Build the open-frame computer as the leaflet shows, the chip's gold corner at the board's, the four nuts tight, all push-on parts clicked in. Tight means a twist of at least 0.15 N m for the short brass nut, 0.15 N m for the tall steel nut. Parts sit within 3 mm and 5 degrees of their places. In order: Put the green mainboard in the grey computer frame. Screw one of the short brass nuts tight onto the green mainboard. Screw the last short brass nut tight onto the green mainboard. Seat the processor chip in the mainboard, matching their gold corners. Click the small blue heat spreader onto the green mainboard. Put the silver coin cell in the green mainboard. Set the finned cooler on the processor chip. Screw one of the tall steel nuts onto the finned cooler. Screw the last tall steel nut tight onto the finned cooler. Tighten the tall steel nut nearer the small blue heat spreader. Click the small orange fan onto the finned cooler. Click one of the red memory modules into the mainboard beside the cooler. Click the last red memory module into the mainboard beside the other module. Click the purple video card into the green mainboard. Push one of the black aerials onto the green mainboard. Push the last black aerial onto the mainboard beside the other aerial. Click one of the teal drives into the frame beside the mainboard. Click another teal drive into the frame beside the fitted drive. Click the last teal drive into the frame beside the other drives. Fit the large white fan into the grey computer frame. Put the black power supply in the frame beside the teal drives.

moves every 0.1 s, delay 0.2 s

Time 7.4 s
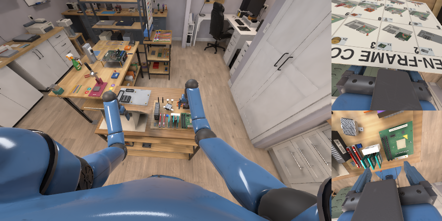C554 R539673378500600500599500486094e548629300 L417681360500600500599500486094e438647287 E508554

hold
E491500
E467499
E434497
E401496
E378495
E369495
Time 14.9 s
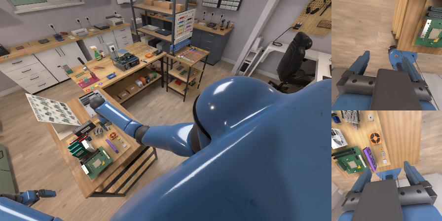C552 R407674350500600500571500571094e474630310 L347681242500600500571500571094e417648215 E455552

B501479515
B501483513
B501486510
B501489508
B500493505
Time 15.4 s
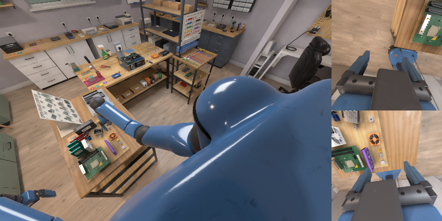C552 R407674350500600500571500571094e474630310 L347681242500600500571500571094e418648215 E455552

B500496503
B500498502
B500496504
B499492507
B499488512
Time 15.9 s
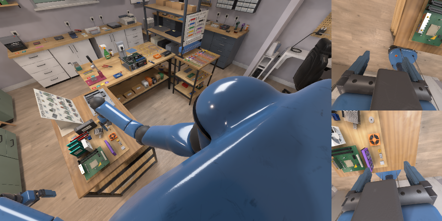C552 R407674350500600500571500571094e474630310 L347682243500600500571500571094e418648215 E455552

B499484516
B499479519
B499475523
B499472527
B499468531
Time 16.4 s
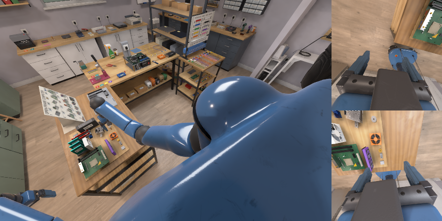C552 R407674350500600500571500571094e475630311 L347682243500600500571500571094e419648215 E455552

B499465534
B499461538
B499458541
B499455544
B498452547
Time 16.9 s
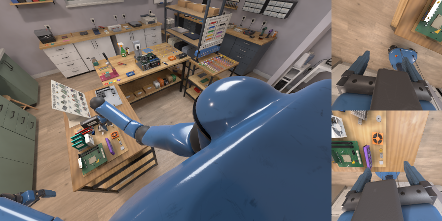C552 R407674350500600500571500571094e475630312 L347682243500600500571500571094e420648216 E455552

B498449549
B499446552
B500444554
B499442557
B499440558
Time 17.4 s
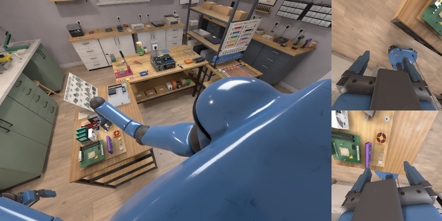C552 R407674351500600500571500571094e474630311 L347682243500600500571500571094e418648216 E455552

B499438559
B499437561
B499436562
B500435562
B500435563
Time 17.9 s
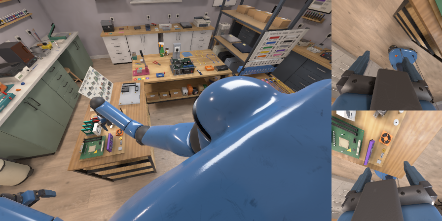C552 R407674350500600500571500571094e475630312 L347681243500600500571500571094e420648216 E455552

B500435564
B499435563
B499434563
B499435563
B500436563
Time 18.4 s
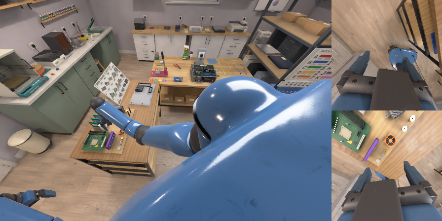C552 R407674350500600500571500571094e474630310 L347682243500600500571500571094e418648215 E455552

B499437561
B499438560
B499439558
B499441556
B499444555
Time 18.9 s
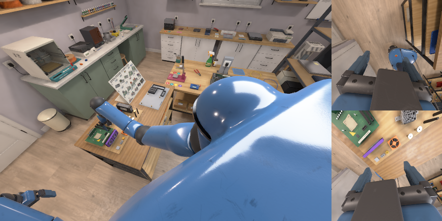C552 R407674350500600500571500571094e474630310 L347681243500600500571500571094e417648215 E455552

B499447553
B499448550
B499451547
B499454545
B499457542
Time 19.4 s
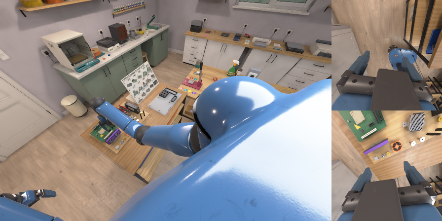C552 R407674350500600500571500571094e475630312 L347681243500600500571500571094e420648215 E455552

B499460538
B498464535
B498467532
B499471528
B499475524
